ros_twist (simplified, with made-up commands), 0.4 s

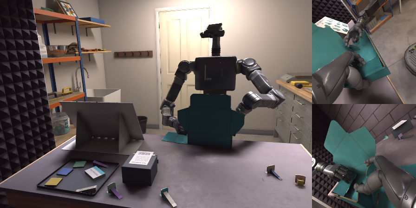R 502 -84 974, 6 99 -13, 99 -4 13, 79, tips 23 9 123, 21 106 124, 8 101 126, -10 41 66, -21 39 59. L 507 96 955, 0 -3 -100, -4 100 -3, 53, tips 15 -13 124, 21 -80 125, 4 -81 126, -12 -80 121, -27 -83 110. Base. Camera 1679 75 1414, -92 -30 -24, -30 95 -4

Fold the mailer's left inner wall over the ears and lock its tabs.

right_twist: {linear: {x: 0.000, y: 0.000, z: 0.000}, angular: {x: 0.00, y: 0.00, z: 0.00}}
right_gripper: {position: 0.079}
right_thumb: {thumb_x: 0.000, thumb_y: 0.000, thumb_z: 0.000}
right_index: {index_x: 0.000, index_y: 0.000, index_z: 0.000}
right_middle: {middle_x: 0.000, middle_y: 0.000, middle_z: 0.000}
right_ring: {ring_x: 0.000, ring_y: 0.000, ring_z: 0.000}
right_little: {little_x: 0.000, little_y: 0.000, little_z: 0.000}
left_twist: {linear: {x: -0.001, y: 0.001, z: -0.011}, angular: {x: 0.04, y: 0.00, z: -0.01}}
left_gripper: {position: 0.051}
left_thumb: {thumb_x: 0.002, thumb_y: -0.004, thumb_z: 0.000}
left_index: {index_x: 0.001, index_y: 0.005, index_z: 0.000}
left_middle: {middle_x: 0.000, middle_y: 0.000, middle_z: 0.000}
left_ring: {ring_x: 0.000, ring_y: 0.006, ring_z: 0.000}
left_little: {little_x: 0.000, little_y: 0.004, little_z: 0.000}
cmd_vel: {linear: {x: 0.000, y: 0.000}, angular: {z: 0.000}}
